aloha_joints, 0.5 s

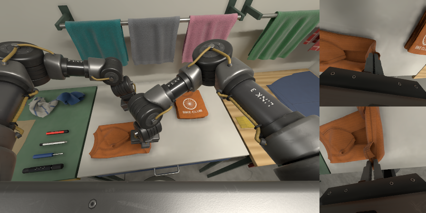R joints 88 -13 -110 114 -67 -21 26, 330 77 982, 12 18 -98, 14 -98 -16, 8. L joints 88 24 -109 103 -57 -3 -5, 493 104 982, 0 -25 -97, 14 -96 24, 2. Torso joints 871. Base. Head 0 54. Camera 123 0 1557, 58 0 -81, 0 -100 0
[1.542, 0.414, -1.898, 1.790, -1.002, -0.045, -0.088, 0.02, 1.544, -0.219, -1.923, 1.992, -1.178, -0.364, 0.461, 0.07, 0.871, 0.000, 0.000, 0.000, -0.001, 0.950]

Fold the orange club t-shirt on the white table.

[1.584, 0.648, -1.928, 1.909, -0.954, -0.006, -0.210, 0.00, 1.508, -0.272, -1.855, 1.888, -1.082, -0.400, 0.381, 0.07, 0.870, 0.000, 0.000, 0.000, 0.000, 0.950]
